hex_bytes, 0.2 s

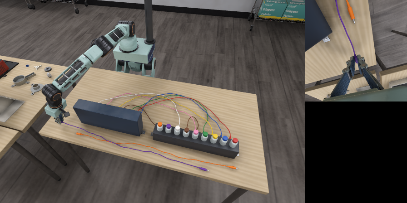R -584 875 625, -30 95 10, -32 0 -95, 11. Base. Camera 936, -2 75 66, 100 3 0

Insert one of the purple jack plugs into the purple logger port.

7E27F86E58007F87F0FFF800800800
